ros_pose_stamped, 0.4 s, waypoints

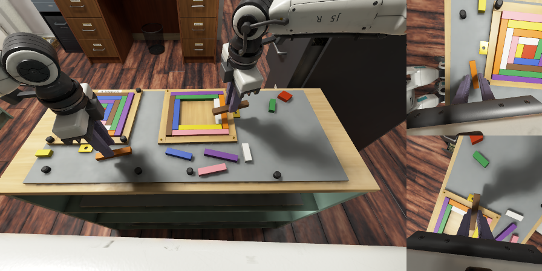R 525 -72 83, 16 1 -99, -93 -32 -16, 18. L 383 271 52, 0 0 -100, 96 27 0, 26. Base. Head 2 55. Camera 142 2 462, 58 2 -82, 3 -100 0
right_pose: {position: {x: 0.5252, y: -0.0722, z: 0.0829}, orientation: {x: -0.810, y: 0.581, z: -0.065, w: 0.051}}
right_gripper: {position: 0.0179}
left_pose: {position: {x: 0.3828, y: 0.2705, z: 0.0520}, orientation: {x: 0.603, y: 0.798, z: 0.001, w: 0.001}}
left_gripper: {position: 0.0259}
base: {forward: 0.0000, left: 0.0000, turn_left: 0.000}
head: {pan: 0.029, tilt: 0.958}

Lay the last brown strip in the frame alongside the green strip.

right_pose: {position: {x: 0.5747, y: 0.0084, z: 0.0766}, orientation: {x: -0.752, y: 0.648, z: -0.085, w: 0.082}}
right_gripper: {position: 0.0000}
left_pose: {position: {x: 0.3826, y: 0.2706, z: 0.0518}, orientation: {x: 0.604, y: 0.797, z: 0.001, w: 0.001}}
